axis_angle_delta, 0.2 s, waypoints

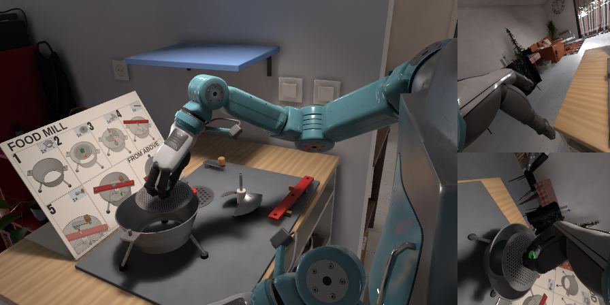R 547 -149 162, 36 -8 -93, 23 97 0, 16, tips 15 29 125, 21 59 126, 4 61 125. L 373 155 115, 42 -11 -90, -74 -61 -27, 96, tips 15 12 123, 21 -106 124, 4 -106 125. Base. Camera 214 429 550, 28 -86 -43, -96 -28 -6

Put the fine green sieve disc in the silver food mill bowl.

right position: 1.4 0.8 -0.1; rotation: 0.37 -0.93 -0.04 0.4; gripper: 0.2; thumb: 0.2 2.1 -0.6; index: -0.1 -1.5 -0.5; middle: 0.0 -0.7 -0.3
left position: 0.0 0.0 0.0; rotation: -0.23 -0.96 -0.17 0.3
base: 0.0 0.0 0.0
